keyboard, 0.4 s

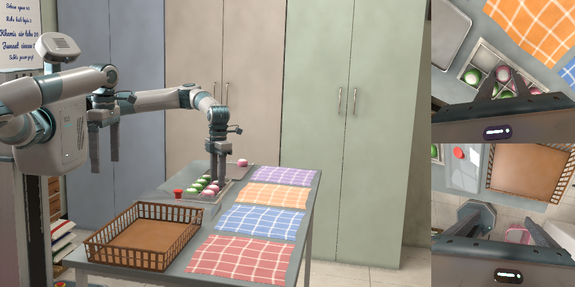R -322 367 1409, 0 100 0, -20 0 -98, 128. L 16 536 1795, 0 100 0, 50 0 -87, 45. Base. Camera 569, 0 21 98, 100 -2 0

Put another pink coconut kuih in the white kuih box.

L> d1 w1 z17
